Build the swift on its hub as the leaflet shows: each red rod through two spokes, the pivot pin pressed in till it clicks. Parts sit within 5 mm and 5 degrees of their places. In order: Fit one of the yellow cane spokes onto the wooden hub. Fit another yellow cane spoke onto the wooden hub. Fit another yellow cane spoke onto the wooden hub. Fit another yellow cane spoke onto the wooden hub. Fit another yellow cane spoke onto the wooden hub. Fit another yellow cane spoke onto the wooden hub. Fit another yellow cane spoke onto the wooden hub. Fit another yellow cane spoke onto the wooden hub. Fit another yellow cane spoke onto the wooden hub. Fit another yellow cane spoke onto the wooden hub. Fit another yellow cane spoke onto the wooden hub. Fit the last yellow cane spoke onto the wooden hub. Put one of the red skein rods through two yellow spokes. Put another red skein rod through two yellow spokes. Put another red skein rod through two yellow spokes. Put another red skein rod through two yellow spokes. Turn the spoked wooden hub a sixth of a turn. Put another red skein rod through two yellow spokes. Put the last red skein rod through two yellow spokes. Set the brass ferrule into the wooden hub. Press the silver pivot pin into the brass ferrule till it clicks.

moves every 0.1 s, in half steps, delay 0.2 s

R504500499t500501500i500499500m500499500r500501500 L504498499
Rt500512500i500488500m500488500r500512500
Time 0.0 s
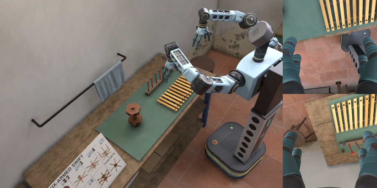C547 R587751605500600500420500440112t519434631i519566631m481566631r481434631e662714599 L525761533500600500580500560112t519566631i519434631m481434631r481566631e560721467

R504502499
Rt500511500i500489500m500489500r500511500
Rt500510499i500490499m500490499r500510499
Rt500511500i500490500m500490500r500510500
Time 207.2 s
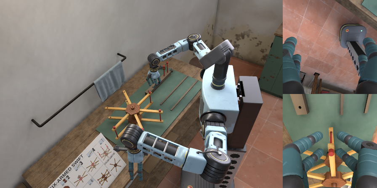C547 R492794548493599493570500429023t518480631i519520631m481519631r481480631e569729576 L473729363500600500518500598112t519566631i519434631m481434631r481566631e543689337

R472488474501546498500t500499501i500501501r500499501
R472494474501546498500
R473498476501546498500m500500501
R473502476500546500500
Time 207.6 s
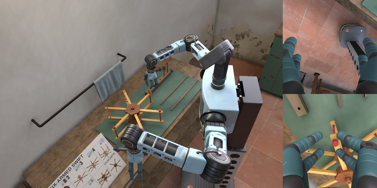C547 R487791544493600496550500413023t518480631i519519631m481520630r481481631e563729575 L473729363500600500518500598112t519566631i519434631m481434631r481566631e543689337

R472504474500546500500
R472506474500544500500
R477506478501536498500
R483506483500528500500
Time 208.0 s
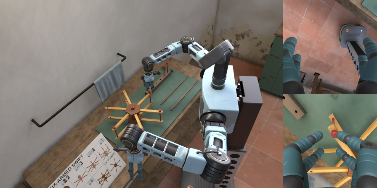C547 R483792540493600498525500403023t518480631i519519631m481520631r481481631e557730573 L473729363500600500518500598112t519566631i519434631m481434631r481566631e543689337

R490504490500516500500
hold
hold
hold
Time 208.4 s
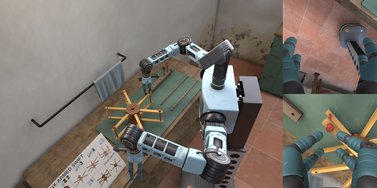C547 R479793537493600499511500401023t518481631i519519631m481520631r481481631e552731571 L472729363500600500518500598112t519566631i519434631m481434631r481566631e543689337

hold
R502522501
R502542501
R503548500
R503540500t500506500i500494500m500494500r500506500
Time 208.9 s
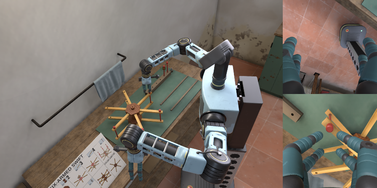C547 R479794538493600499510500401023t518481631i519519631m481520631r481481631e552731571 L473729363500600500518500598112t519566631i519434631m481434631r481566631e543689337

R503526500
R503514500t500506500i500494500m500494500
R502506501t500503499i500497499m500497499r500503499
Rt500505498i500492497m500493497r500507497
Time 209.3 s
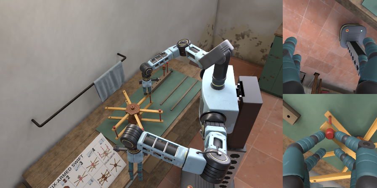C547 R479801537493600499510500401014t518485632i519515632m481515631r481485631e552734570 L472729363500600500518500598112t519566631i519434631m481434631r481566631e543689337

Rt500509496i500486494m500488495r500512495
Rt500510495i500484493m500487494r500513494
R503500500t500510496r500510496
R503498497502502501500m500493497r500507497
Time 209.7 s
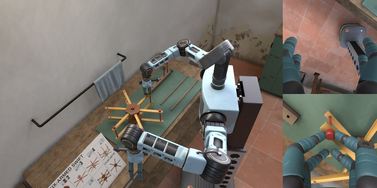C547 R479801538493600499510500401011t518487631i519514631m481507628r481493628e551734570 L473729363500600500518500598112t519566631i519434631m481434631r481566631e543689337

Re496492499
hold
R504498498503502503500
R508496496503506505500
